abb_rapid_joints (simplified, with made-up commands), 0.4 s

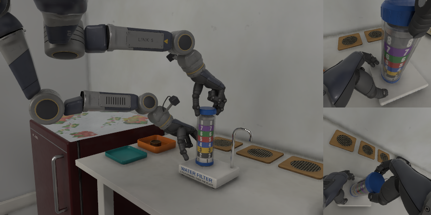R joints -61 73 89 81 -71 -51 -2, 593 -90 215, 0 1 -100, 95 -31 0, 52, tips 14 13 124, 25 80 125, 7 80 125, -10 41 57, -21 40 52. L joints -15 27 -5 57 21 -39 21, 592 -46 61, -1 -54 -84, -100 0 1, 73, tips 15 -3 124, 24 -90 126, 6 -91 125, -10 -40 66, -22 -39 60. Torso joints 656. Base. Camera -76 -592 388, 67 72 -19, 73 -68 1
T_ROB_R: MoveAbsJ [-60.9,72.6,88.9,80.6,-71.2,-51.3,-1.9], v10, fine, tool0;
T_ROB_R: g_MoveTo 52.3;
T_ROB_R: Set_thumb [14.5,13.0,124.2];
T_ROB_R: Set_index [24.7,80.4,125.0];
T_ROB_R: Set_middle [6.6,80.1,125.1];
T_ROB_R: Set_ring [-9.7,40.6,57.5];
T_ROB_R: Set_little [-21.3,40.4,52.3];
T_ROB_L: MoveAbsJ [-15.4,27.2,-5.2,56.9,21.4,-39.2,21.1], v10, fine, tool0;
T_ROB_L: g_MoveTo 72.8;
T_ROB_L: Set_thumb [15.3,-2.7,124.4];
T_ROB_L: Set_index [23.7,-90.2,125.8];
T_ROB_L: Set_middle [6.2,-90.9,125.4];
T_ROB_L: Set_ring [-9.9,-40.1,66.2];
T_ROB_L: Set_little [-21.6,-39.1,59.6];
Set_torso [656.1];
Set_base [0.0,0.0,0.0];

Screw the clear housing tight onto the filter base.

T_ROB_R: MoveAbsJ [-57.1,71.8,81.6,63.0,-100.4,-66.9,57.6], v200, fine, tool0;
T_ROB_R: g_MoveTo 37.4;
T_ROB_R: Set_thumb [18.1,38.9,119.2];
T_ROB_R: Set_index [23.0,67.2,123.2];
T_ROB_R: Set_middle [6.4,67.8,122.1];
T_ROB_R: Set_ring [-10.6,41.7,56.1];
T_ROB_R: Set_little [-21.5,41.5,51.0];
T_ROB_L: MoveAbsJ [-15.4,27.3,-5.2,56.6,21.5,-39.1,21.0], v10, fine, tool0;
T_ROB_L: g_MoveTo 72.6;
T_ROB_L: Set_thumb [15.4,-2.0,124.3];
T_ROB_L: Set_index [23.5,-89.8,125.9];
T_ROB_L: Set_middle [6.2,-91.3,125.3];
T_ROB_L: Set_ring [-9.9,-40.1,66.3];
T_ROB_L: Set_little [-21.0,-39.0,59.0];
Set_base [-0.2,0.0,0.0];
